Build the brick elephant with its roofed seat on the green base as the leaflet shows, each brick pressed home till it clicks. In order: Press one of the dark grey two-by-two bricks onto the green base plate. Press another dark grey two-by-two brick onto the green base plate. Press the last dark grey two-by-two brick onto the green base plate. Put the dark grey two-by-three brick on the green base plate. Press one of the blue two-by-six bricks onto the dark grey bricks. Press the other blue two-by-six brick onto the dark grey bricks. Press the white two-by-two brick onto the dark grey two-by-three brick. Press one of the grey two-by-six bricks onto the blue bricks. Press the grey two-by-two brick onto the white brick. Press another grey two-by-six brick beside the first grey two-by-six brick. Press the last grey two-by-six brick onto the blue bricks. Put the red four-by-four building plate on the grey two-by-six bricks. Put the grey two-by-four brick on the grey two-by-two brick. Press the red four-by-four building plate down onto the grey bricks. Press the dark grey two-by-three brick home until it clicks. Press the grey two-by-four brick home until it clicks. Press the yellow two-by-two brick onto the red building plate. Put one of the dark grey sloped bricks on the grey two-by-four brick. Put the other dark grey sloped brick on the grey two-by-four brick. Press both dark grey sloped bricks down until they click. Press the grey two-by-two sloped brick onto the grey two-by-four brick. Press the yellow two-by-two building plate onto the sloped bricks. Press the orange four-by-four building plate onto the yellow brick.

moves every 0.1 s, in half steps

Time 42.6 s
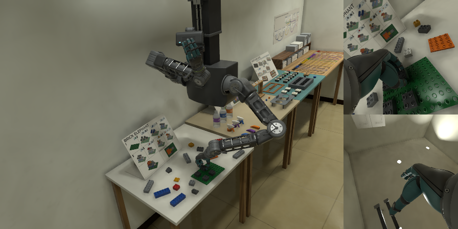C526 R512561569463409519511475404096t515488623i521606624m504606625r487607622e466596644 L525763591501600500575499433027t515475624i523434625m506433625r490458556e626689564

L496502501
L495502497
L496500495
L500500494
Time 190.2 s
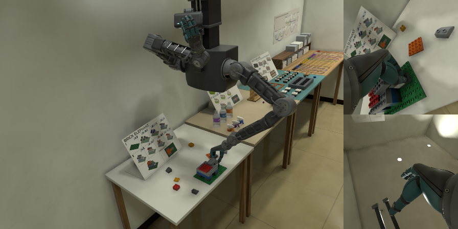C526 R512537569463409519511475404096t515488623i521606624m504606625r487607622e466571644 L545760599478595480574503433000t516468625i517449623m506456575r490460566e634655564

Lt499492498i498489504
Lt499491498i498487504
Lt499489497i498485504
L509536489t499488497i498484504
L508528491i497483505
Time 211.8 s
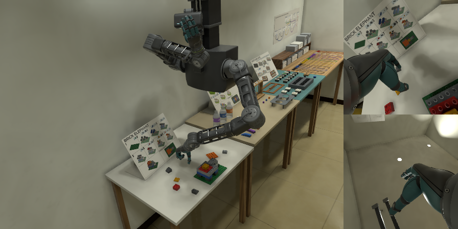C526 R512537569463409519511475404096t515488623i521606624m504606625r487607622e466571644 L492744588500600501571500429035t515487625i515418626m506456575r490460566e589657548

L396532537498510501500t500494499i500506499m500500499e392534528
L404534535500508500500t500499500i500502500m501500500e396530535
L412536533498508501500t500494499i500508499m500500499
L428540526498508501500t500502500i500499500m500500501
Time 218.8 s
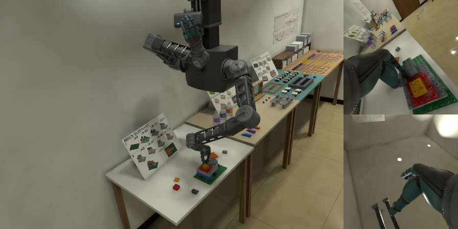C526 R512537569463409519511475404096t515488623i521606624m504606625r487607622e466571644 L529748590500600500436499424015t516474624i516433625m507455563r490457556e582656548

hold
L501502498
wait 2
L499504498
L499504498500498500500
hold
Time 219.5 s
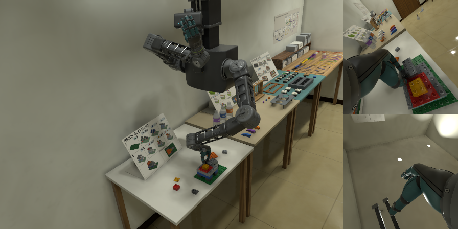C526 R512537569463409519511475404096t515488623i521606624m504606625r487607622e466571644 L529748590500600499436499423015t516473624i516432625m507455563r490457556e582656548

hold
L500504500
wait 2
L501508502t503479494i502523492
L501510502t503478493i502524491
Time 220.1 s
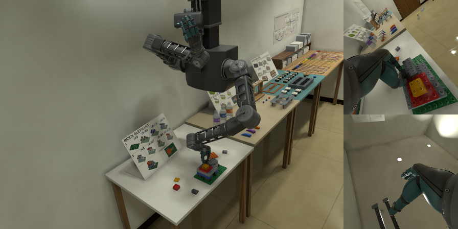C526 R512537569463409519511475404096t515488623i521606624m504606625r487607622e466571644 L529748590499600499436499423015t516473624i516433625m507455563r490457556e583656548

L501514502
L501516502i504523492
L501518502t502477493
hold
L501518504502500499500
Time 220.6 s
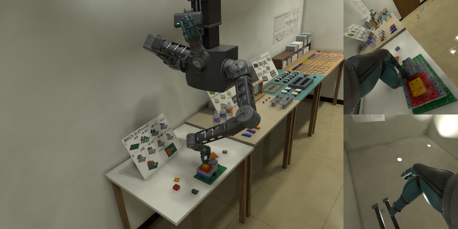C526 R512537569463409519511475404096t515488623i521606624m504606625r487607622e466571644 L528749590499600499436498423014t516473624i516432625m507455563r490457556e582656548

hold
L501514502
L502510501
L501508502
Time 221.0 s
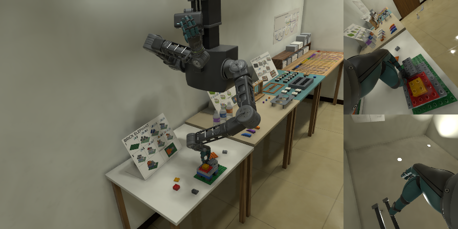C526 R512537569463409519511475404096t515488623i521606624m504606625r487607622e466571644 L529748590499600499436498423014t516473624i516432625m507455563r490457556e583656548

hold
hold
L501502502t501479494i502522493
L501496502
L499492502t501481495i502520494
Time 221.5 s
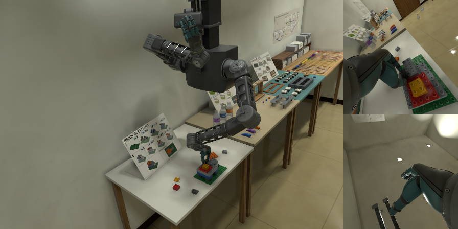C526 R512537569463409519511475404096t515488623i521606624m504606625r487607622e466571644 L529748590499600499436499423014t515473624i516433625m507455563r490457556e583656548

L498492501500502500500
hold
L500504500i502519494
hold
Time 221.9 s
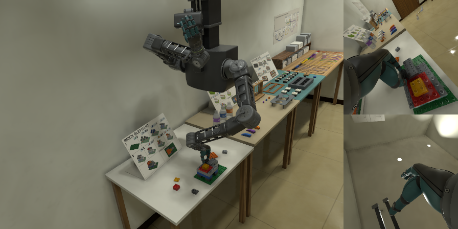C526 R512537569463409519511475404096t515488623i521606624m504606625r487607622e466571644 L528748590499600499435499424015t515473624i515433625m507455563r490457556e583656548

L500504500t502481495i502518495
L499502498
L501502498
Lt501482495
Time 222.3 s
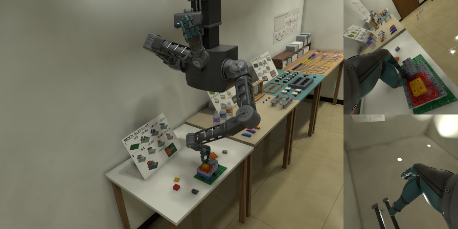C526 R512537569463409519511475404096t515488623i521606624m504606625r487607622e466571644 L528748590499600499435499424014t516473624i515432625m507455563r490457556e583656548

L501502498
L499502498
L499502496
hold
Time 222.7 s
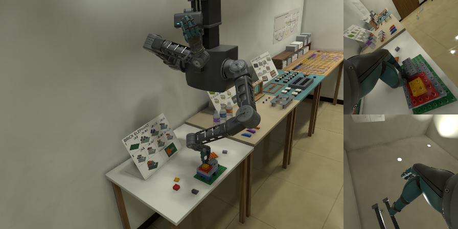C526 R512537569463409519511475404096t515488623i521606624m504606625r487607622e466571644 L528748589499600499435499424014t515473624i515432625m507455563r490457556e583656548

hold
L499502498
hold
L501504498
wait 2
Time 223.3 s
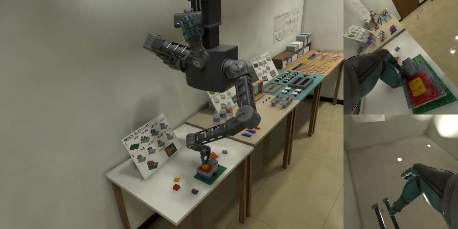C526 R512537569463409519511475404096t515488623i521606624m504606625r487607622e466571644 L528748589499600499435499424014t515473624i515432625m507455563r490457556e583656548

hold
L500504500
hold
L500506500
L501506502
hold
L499506504
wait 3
L501508504t501478493i504523493
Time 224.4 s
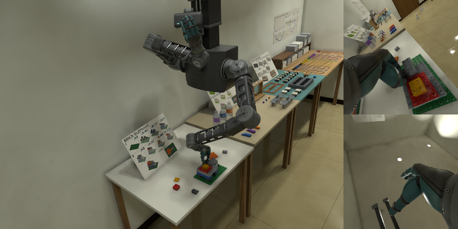C526 R512537569463409519511475404096t515488623i521606624m504606625r487607622e466571644 L528748589499600499435498424014t515473624i515432625m507455563r490457556e582657548

L499512504t501477492i504524492
L499514504
L501518504
L501520504
L501522504
hold
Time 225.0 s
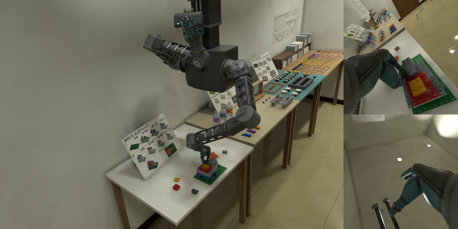C526 R512537569463409519511475404096t515488623i521606624m504606625r487607622e466571644 L528749589499600498435498424014t515472623i515432625m507455563r490457556e582657548

Lt502478493
L502514506
L501508504
L501508504
hold
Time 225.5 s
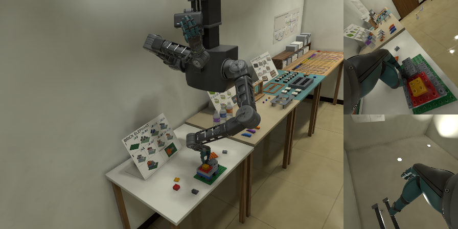C526 R512537569463409519511475404096t515488623i521606624m504606625r487607622e466571644 L528749589499600498435498424014t515473624i515432625m507455563r490457556e583657548

hold
L501506504t501489497i502513497
L501504504t501500500i500501500
L501500504t500502500i500498500
L499494502t500504500i500496500
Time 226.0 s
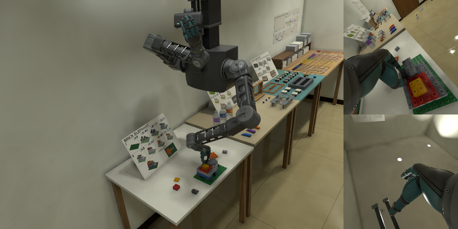C526 R512537569463409519511475404096t515488623i521606624m504606625r487607622e466571644 L529748590499600499435498424017t516475624i515431626m507455563r490457556e583657548

L498476501t500510500i500490500m500501503r500501502
L498458499500498500500t500513500i500489500m500501506r500501505e507476488
L498446492500488500500t500509501i500492500r500501505
L493446485500474500500i500497500m499500506r500501505
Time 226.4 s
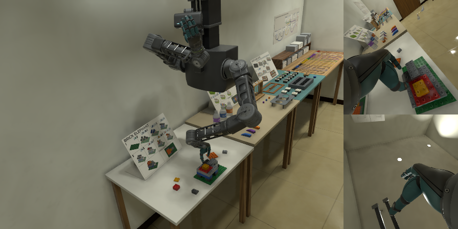C526 R512537569463409519511475404096t515488623i521606624m504606625r487607622e466571644 L528741589499600499438498422033t515486624i515420626m507456568r490458560e584653546

L485460465502458499500m499500505r500501505
L475478445502448499500m500500504r500501504
L466498429500438500500m500500503r500501503
L462512424500434500500r500501502
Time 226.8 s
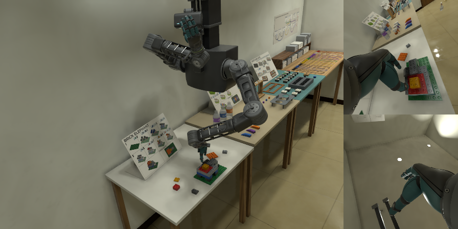C526 R512537569463409519511475404096t515488623i521606624m504606625r487607622e466571644 L524736580499600499467499406034t515487625i515420626m506456573r490459565e592650545

L464522421500432500500e519500501
L464524421500432500500e515502502
L464524421500432500500e513504502
L466526422501432502500e512510505
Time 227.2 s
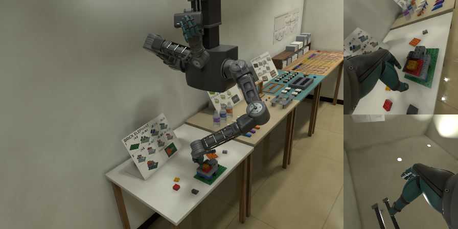C526 R512537569463409519511475404096t515488623i521606624m504606625r487607622e466571644 L516740564500600500515500401034t515487625i515420626m506456574r490460566e595651545

L465530425499434502500e508512506
L467534426500434500500e502516508
L468542436500436500500e498518509
L475548445500440500500
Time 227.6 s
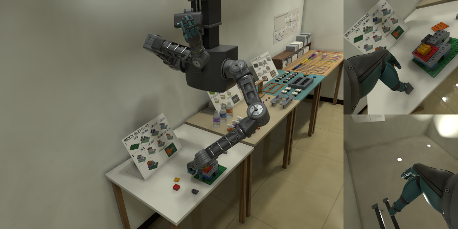C526 R512537569463409519511475404096t515488623i521606624m504606625r487607622e466571644 L509747549500600500557500418034t515487625i515420626m506456574r490460566e595654546

L483552463498448501500
L489550478498458501500
L495534491499476502500
hold
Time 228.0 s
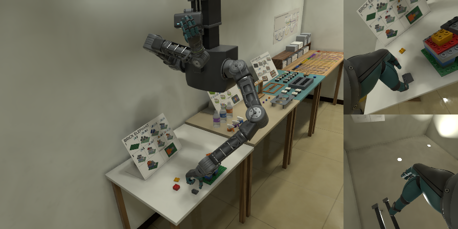C526 R512537569463409519511475404096t515488623i521606624m504606625r487607622e466571644 L507756544500600501579500438034t515487625i515420626m506456574r490460566e594658549

L500502500
hold
hold
hold
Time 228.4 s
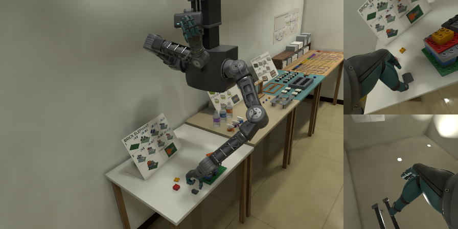C526 R512537569463409519511475404096t515488623i521606624m504606625r487607622e466571644 L507756544500600500579501438034t515487625i515420626m506456574r490460566e595658549

L496520501499500498500t500495500i500505500
L494540502499498498500
L493546504t500495500i500505500
L499534502t500495500i500506500
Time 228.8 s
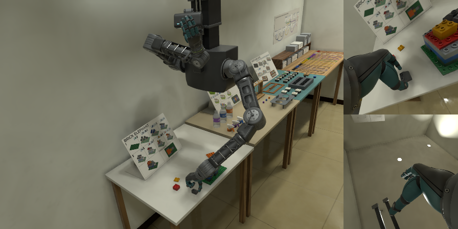C526 R512537569463409519511475404096t515488623i521606624m504606625r487607622e466572644 L506762544500600500579500439028t516483625i515424626m506456574r490460566e591662551

L502520499i500506500
L499508498t500495500i500506500
Lt500495500i500506500
Lt499495500i499506500
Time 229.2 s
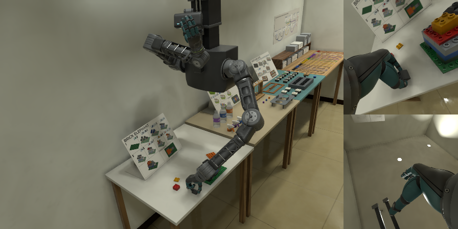C526 R512537569463409519511475404096t515488623i521606624m504606625r487607622e466571644 L506765544500600500579500439019t516477625i515431626m506456574r490460566e590664552

Lt499495500i500506500
Lt500496499i501505499
Lt501489497i502511497m500500498r500500498
L500496500500502500500t502482495i503518494m500500497r500500497
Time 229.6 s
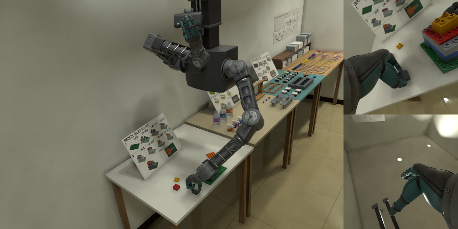C526 R512537569463409519511475404096t515488623i521606624m504606625r487607622e466571644 L506765544500600500579500439016t515476625i516433626m506456574r490460566e590664552

L500480500500506500500t502480495i502518494m500500497
L500458500500514500500t502479494i502519493m500500497r500500497e506472484
L502436501500528500500i502519494m500500497r500500497e504464478
L506424505500544500500m500500497e499462477
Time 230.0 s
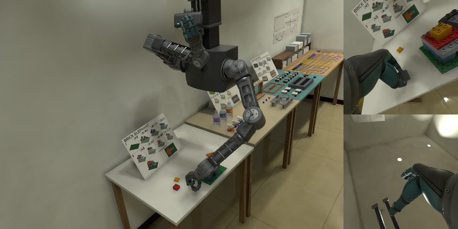C526 R512537569463409519511475404096t515488623i521606624m504606625r487607622e466571644 L506757544500600500573500431015t515475624i515434625m506456570r490460562e591659549

L513418515502556499500m500500497r500500497e502462479
L523414527502562499500
L537422541502566499500m500500497r500499497
L552438553502568499500
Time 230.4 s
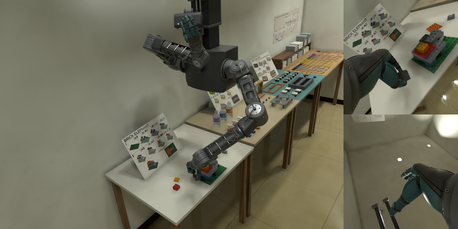C526 R512537569463409519511475404096t515488623i521606624m504606625r487607622e466572644 L511741549500600499539500408015t515475624i515434625m506456567r490459558e593652545

L563462565501568498500m500500497r500499498
L569480571501568498500e517482495
L572494574501568498500e513486496
L572500574502568499500t501480495m500499498r500499499
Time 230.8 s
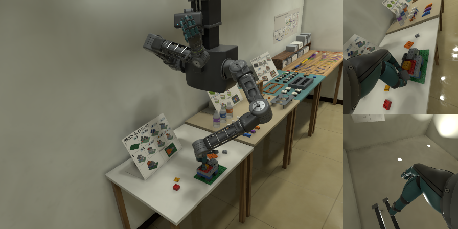C526 R512537569463409519511475404096t515488623i521606624m504606625r487607622e466571644 L524735562500600499493499400015t515475624i515434626m506456564r490458557e598648544

L572506572502568499500
L569510569502566499500
L560522561501560498500
L548534548501552498500
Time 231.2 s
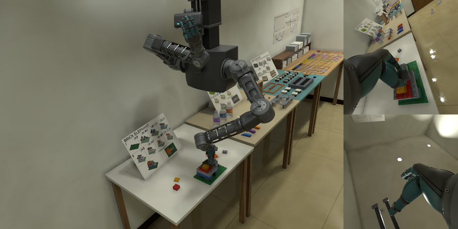C526 R512537569463409519511475404096t515488623i521606624m504606625r487607622e466572644 L537738576500600500450499413015t515475625i515434626m506455562r490458556e599648545

L530542531501536498500
L515542514500522500500e478514504
L503528503
hold
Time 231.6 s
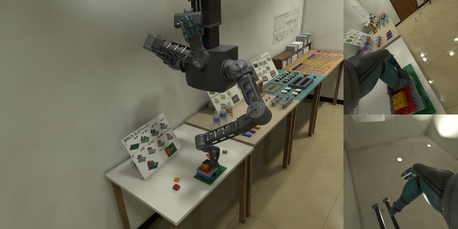C526 R512537569463409519511475404096t515488623i521606624m504606625r487607622e466571644 L542745580500600500435500424015t515475625i515434626m506455562r490458556e596651545

hold
hold
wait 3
L498508499500502500500
L496514499500504500500
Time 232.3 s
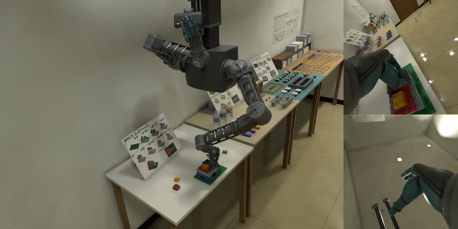C526 R512537569463409519511475404096t515488623i521606624m504606625r487607622e466571644 L541746580500600500435500424015t515475625i515434626m506455562r490458556e595652546

L496514499500504500500
L496508499
L498504499
L496502501
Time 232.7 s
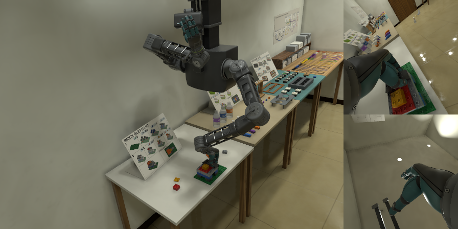C526 R512537569463409519511475404096t515488623i521606624m504606625r487607622e466571644 L540748579500600500433500425015t515475625i515434626m506455562r490458556e594653546

L496502501
hold
L498502499
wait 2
L498502501
hold
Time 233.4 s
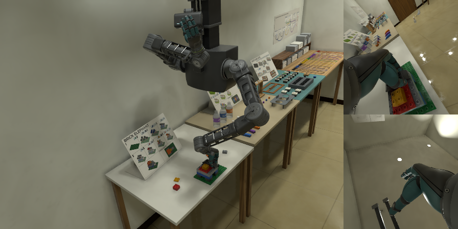C526 R512537569463409519511475404096t515488623i521606624m504606625r487607622e466571644 L540748579500600500433500425015t515474625i515433626m506455562r490458556e593653546

L496504501
hold
L498504501
hold
L500506500
hold
L502506499
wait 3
L502508501t502477492i504524491r500499500
L502510501t503476492i505525491
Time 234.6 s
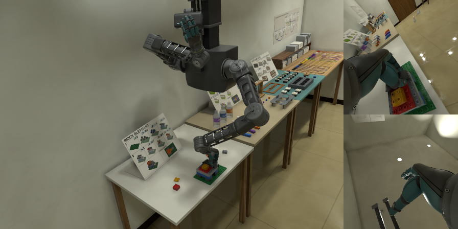C526 R512537569463409519511475404096t515488623i521606624m504606625r487607622e466571644 L540748579500600499433499425015t515474624i515433626m506455562r490457556e593653546

L502512501
L502516501i504525491
hold
L502518501
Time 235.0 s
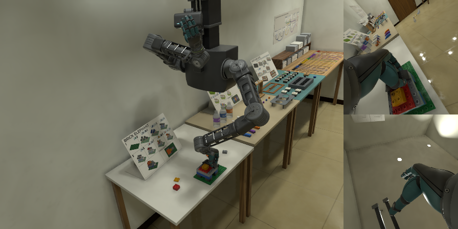C526 R512537569463409519511475404096t515488623i521606624m504606625r487607622e466571644 L540748579500600499433499425015t514474624i516433626m506455562r490457556e593653546

hold
hold
L502514501
L502510501
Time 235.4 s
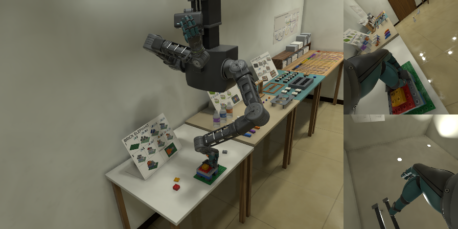C526 R512537569463409519511475404096t515488623i521606624m504606625r487607622e466571644 L540748579499600499433499425015t514474624i515433626m506455562r490457556e593653546

L502508501
hold
hold
L501502502t503477493i504524492
L501494502t502478493i503523492
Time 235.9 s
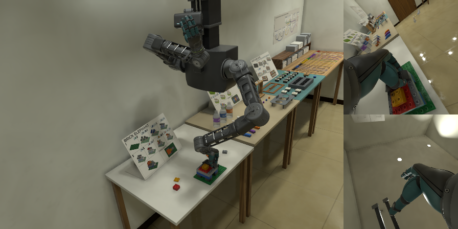C526 R512537569463409519511475404096t515488623i521606624m504606625r487607622e466571644 L540748579500600500433500425015t514474624i516433626m506455562r490457556e593653546

L502492499t503479494i503522493
L501494498500498500500t502480494i502521493
L499500498
hold
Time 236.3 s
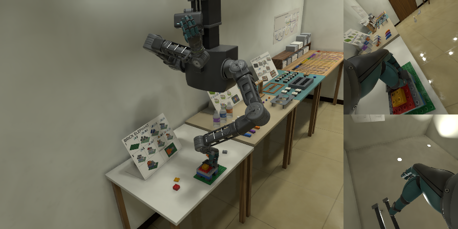C526 R512537569463409519511475404096t515488623i521606624m504606625r487607622e466571644 L540747579500600500434500425015t515474624i515433626m506455562r490457556e594653546

L498504501
Lt502481495
Li503520494
L498502501
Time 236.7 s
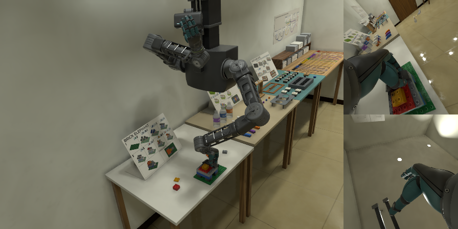C526 R512537569463409519511475404096t515488623i521606624m504606625r487607622e466571644 L540748579500600500434500425015t515474624i515434626m506455562r490457556e594653546

hold
L498504499
L498502499
L498502499
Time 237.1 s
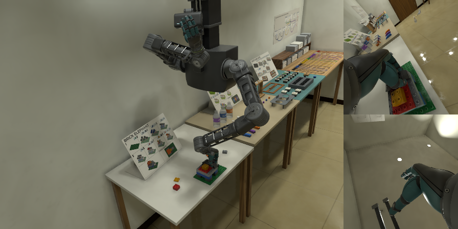C526 R512537569463409519511475404096t515488623i521606624m504606625r487607622e466571644 L539748579500600500434500425015t515474624i515433626m506455562r490457556e593653546

hold
L498502501
L498502501
hold
L498502501
hold
L498504501t500481495
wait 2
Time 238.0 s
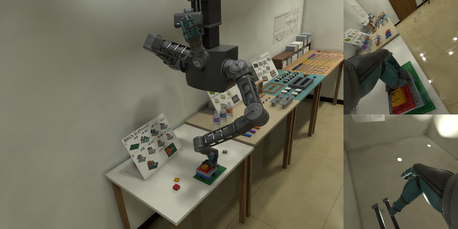C526 R512537569463409519511475404096t515488623i521606624m504606625r487607622e466571644 L539748579500600500434500425015t514474624i515433626m506455562r490457556e593654546

hold
L500506500
hold
L502506501
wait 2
L502508501t501477493i504525491
L504510501t501476493
L504514501t502476492i505526490
